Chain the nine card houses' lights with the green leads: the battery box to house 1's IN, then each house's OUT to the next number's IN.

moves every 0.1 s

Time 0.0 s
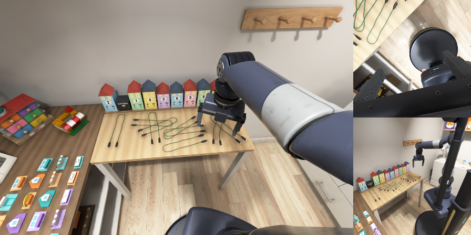C549 R533613332501600500594499466110e544530251 E520549

hold
B502503505
B508510516
R500500501 B515520532
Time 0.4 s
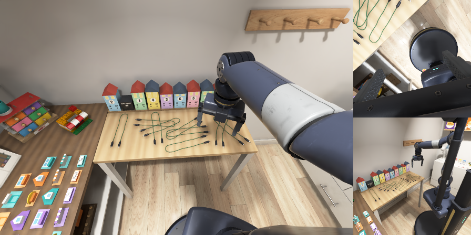C549 R533612332500600500594500466110e545530251 E520549

B522530547
B527537558
R499500500 B531543566
B532545570
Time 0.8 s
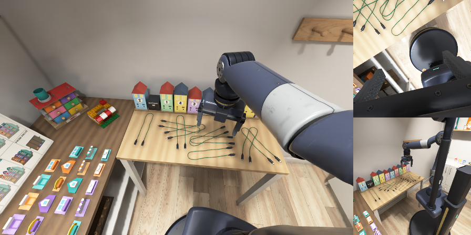C549 R533613332501600500594499466110e546530249 E520549

B531544569
B529542565
B527537558
B521529546
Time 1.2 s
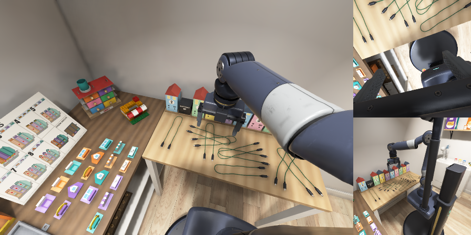C549 R533613332501600500594499466110e546530249 E520549

B514519531
B507509515
hold
hold
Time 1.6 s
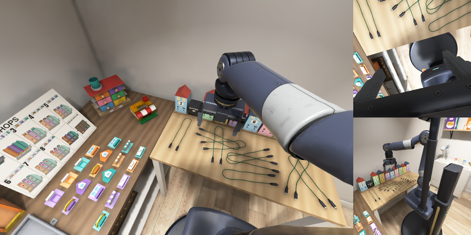C549 R533613332501600500594499466110e544530251 E520549

hold
hold
hold
hold
R501501499
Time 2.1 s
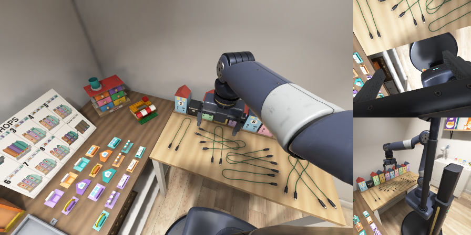C549 R533613332501600500594499466110e544530251 E520549

R501504499e500505500
R501510500e500511500
R500516500e500517500
R500522500e500520501
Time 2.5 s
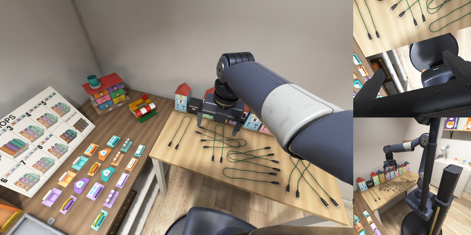C549 R533613332501600500594499466110e544529252 E520549

R501527499e500521502
R501525499e500521501
R501520499e500521500
R500519500e500521500
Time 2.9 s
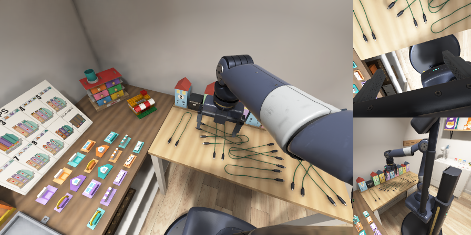C549 R533614332501600500594499466110e544529252 E520549

R500520500e500520500
R501521500e500520500
R501519499e500520499
R501518499e500520499
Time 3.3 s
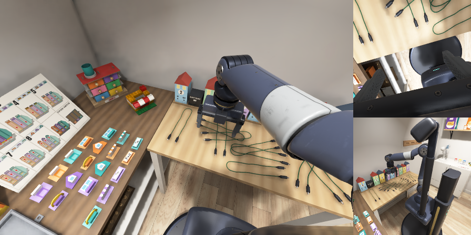C549 R533614332501600500594499466110e544529252 E520549

R500518500e500520500
R500520500e500520500
R501520499e500520500
R501520499e500520500
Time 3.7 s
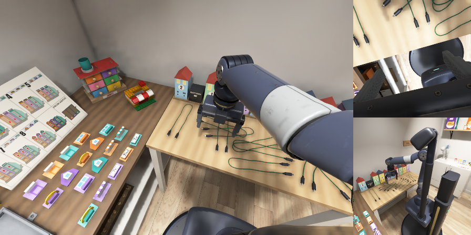C549 R533614332501600500594499466110e544529252 E520549

R501519500e500520500
R500516500e500520499
R500510500e500518498
R500504499
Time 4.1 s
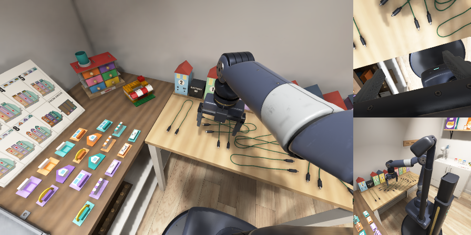C549 R533612332501600500594499466110e544530252 E520549

hold
R501500500
hold
hold
E497500
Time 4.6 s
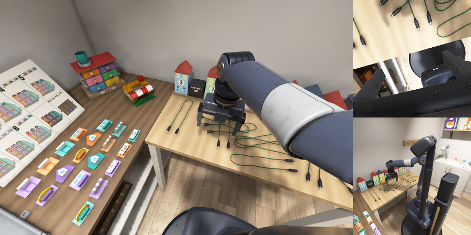C549 R533613332501600500594499466110e544530252 E520549

E479499
E448499
E416498
E394497
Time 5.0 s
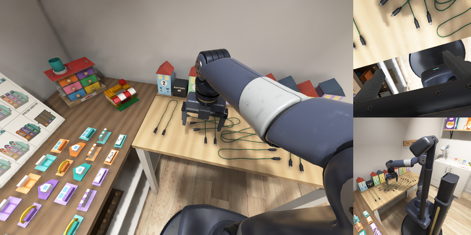C549 R515613336501600500599499483110e540530259 E510549

E390497
E406497
E439498
hold
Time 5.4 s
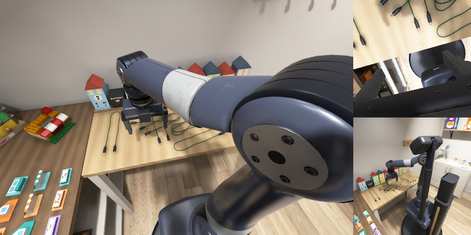C548 R471613334501600500597499524110e525531273 E486548

hold
hold
hold
hold
hold
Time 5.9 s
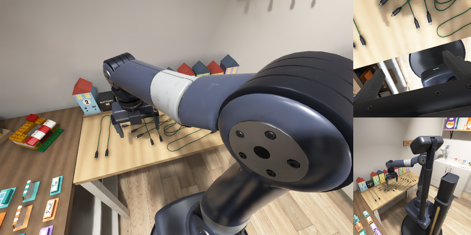C548 R467613333501600500596499528110e523531274 E484548

R497503506502495501495
R491508514503488501481
R483515527506478503500
R477520538508470505477
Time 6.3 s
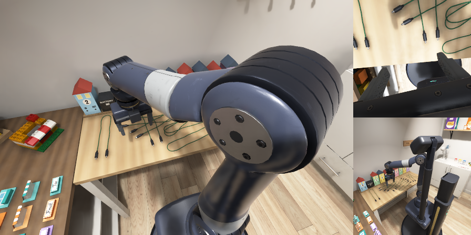C548 R462618341497600506587500550087e520531278 E484548

R473524544509464507500
R470526547509461509477
R470526548508460510500
R470526548507460511477
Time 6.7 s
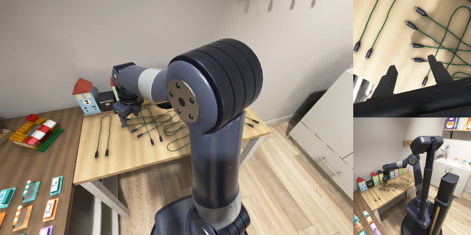C548 R449629361479597510545501590055e509535292 E484548

R469526549505460512500
R471525546504462512483
R475526541502467511500
R480526532501473509497
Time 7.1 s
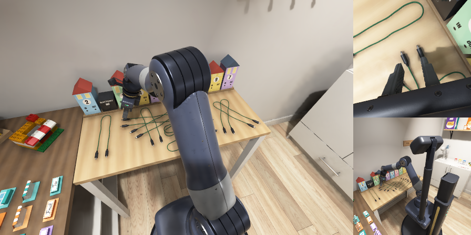C548 R437641379462592497494501600032e500546314 E484548

R487522520500482506500
R494515510500491504500
R498506503
hold
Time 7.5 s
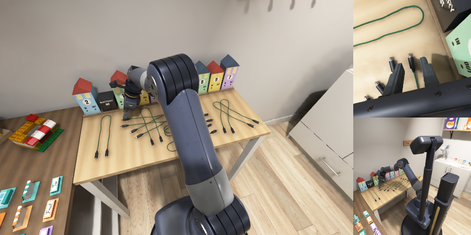C548 R434646384458591492481500598032e496554323 E484548

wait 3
R501499499
R501498499
hold
R501499499
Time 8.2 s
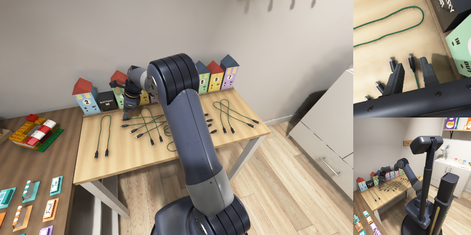C548 R434646383458591492481500598032e496554323 E484548

hold
hold
R500505498500501500490
R500511497
R500515497500501500500
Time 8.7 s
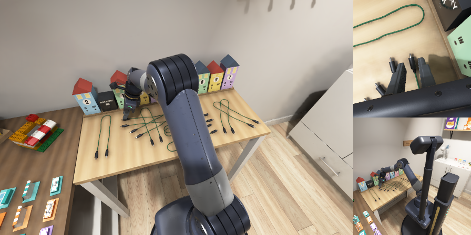C548 R434649383458591492482500598022e496554323 E484548

R500515498500501500500
R500512498500501500500
R500509499
hold
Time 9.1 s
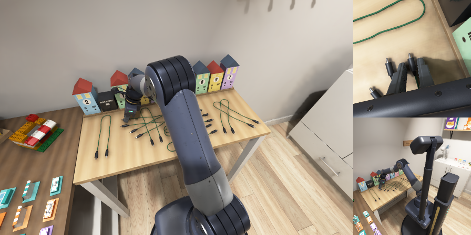C548 R434654382458591493483500599022e495556325 E484548

R501501499
R501501499500500500478
hold
hold
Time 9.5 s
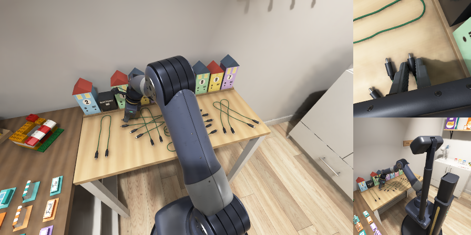C548 R434654383458591493483500599011e495556325 E484548

hold
hold
hold
R500495499
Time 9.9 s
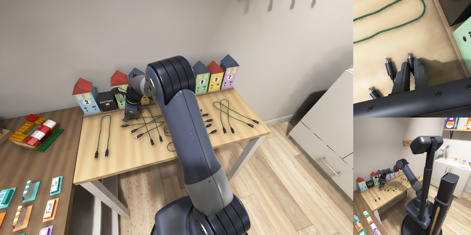C548 R434654383458590493483500599011e495556325 E484548

R500488499
R500477499500502500500
R499470499500505500500
R495472498500512500500
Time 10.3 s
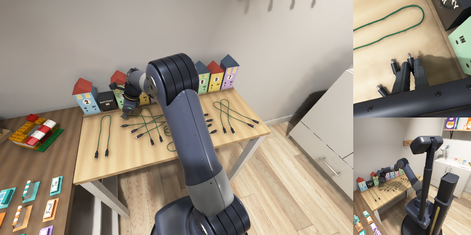C548 R433646382458591494487500599011e496552321 E484548

R491479497500522500500
R486488498500532500500
R482493500500538500500
R480496503500540500500
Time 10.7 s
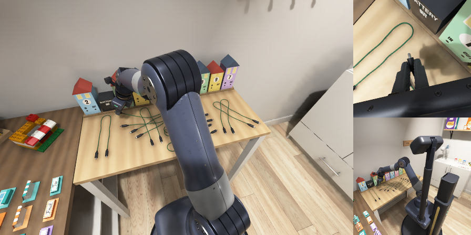C548 R427640382460591512530500595011e495548314 E484548

R480496505500541500500
R480497506500541500500
R480498506500540501500
R482500506500537501500
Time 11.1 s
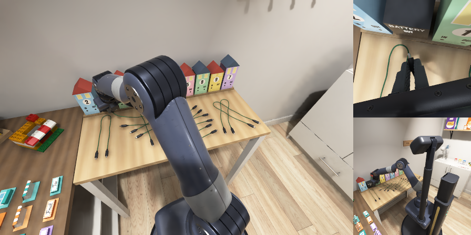C548 R418639385474591533579500562011e487550310 E484548

R484502506500533500500
R488508506500524500500
R493513506500513501500
R497513505500506501500
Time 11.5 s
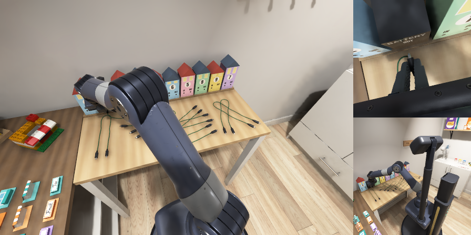C548 R413642387487591540595500532011e479556312 E484548

R500509503
R501504500
hold
hold
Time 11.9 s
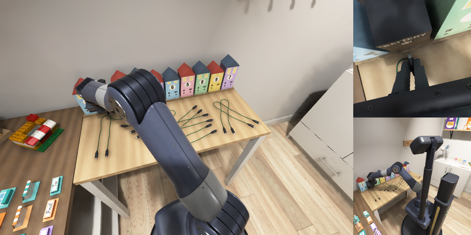C548 R412646388488591540596500528011e478558313 E484548

hold
R501499500
R501499501
R502499505501500500500
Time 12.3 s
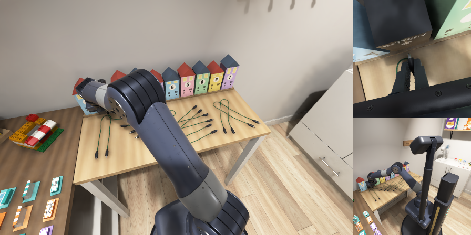C548 R412646388488591540596500529011e478558313 E484548

R502498508502500500500
R501498507
R500499505
R500499505
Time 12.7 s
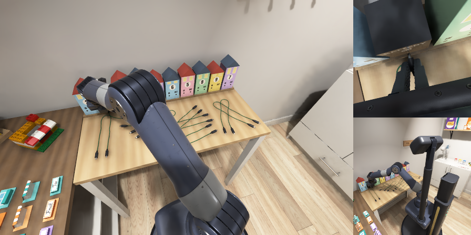C548 R412646391488590542596500528011e477559314 E484548

R499499507500500501500
R498499510
R497499511
hold
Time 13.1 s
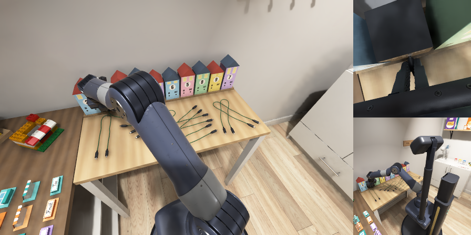C548 R412646394488591541596500528011e476561317 E484548

hold
hold
R500499502
R500499500501500501513
R501499499
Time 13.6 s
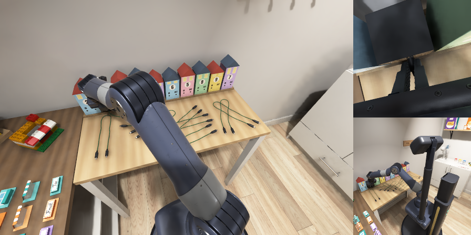C548 R412646394488590541596500528011e477561317 E484548

R501499499
hold
R501498499
R502494496500499500500
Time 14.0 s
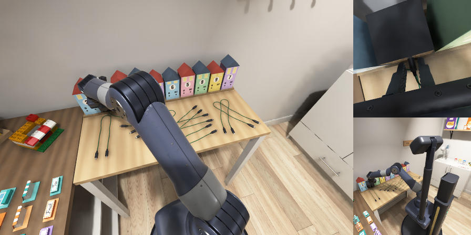C548 R411645394487590542596500528024e477561316 E484548

R504490493500497500505
R509486488500490500500
R514486483500482500500
R519490481500471500500
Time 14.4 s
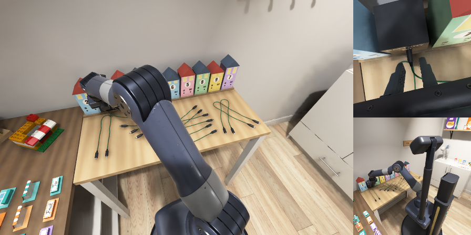C548 R415641389482590539591500542029e482554312 E484548

R523496479500462500500
R525500480500459500500
R524500480500459500503
R524501480500459500500
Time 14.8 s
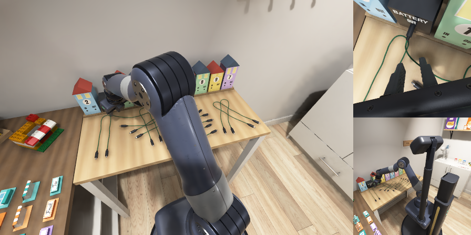C548 R424640381464590523553500585031e493547310 E484548

R524501480500458499500
R520507483500464499500
R516513486500472500500
R510516491500482500500
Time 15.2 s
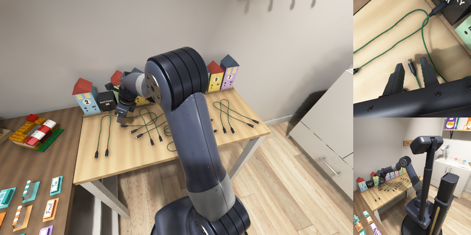C548 R433643373457590501504500600032e498546312 E484548

R505514496500492500500
R502508499500498500500
hold
hold
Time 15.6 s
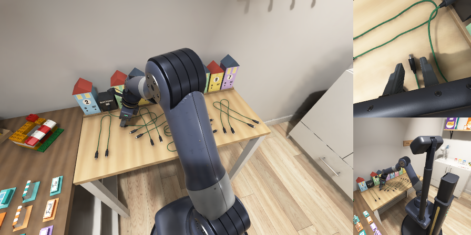C548 R434648372457590498496500600032e498547314 E484548

hold
R501503498500499500490
R501508498
R500512498
R500513498
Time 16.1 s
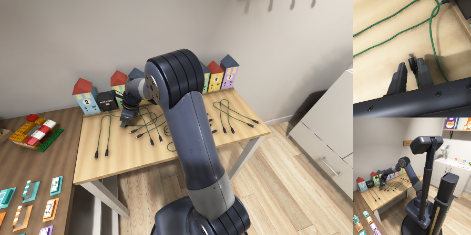C548 R434651372458590498495500600022e497548315 E484548

R501511498
R501507500
R501503500
hold
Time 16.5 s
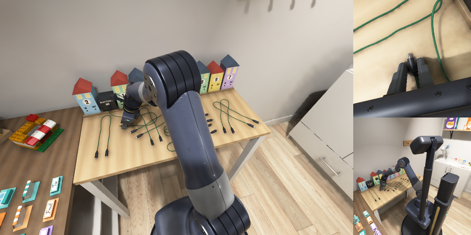C548 R434654372457590498495500600022e496549317 E484548

R501500499500499500478
hold
hold
hold
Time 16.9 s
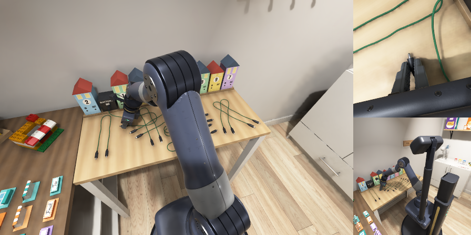C548 R434654372458590498494500600011e496549317 E484548

hold
hold
R500493499
R500485500500501500500
R500475501500503500500
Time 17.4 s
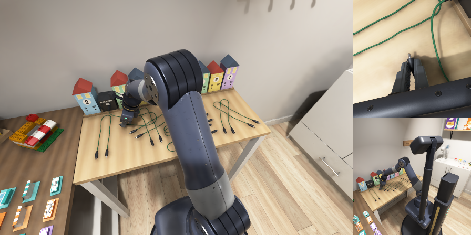C548 R434650372458591498496500600011e497548316 E484548

R500469503500506500500
R499473508500516500500
R497481514500527500500
R496489519500536500500
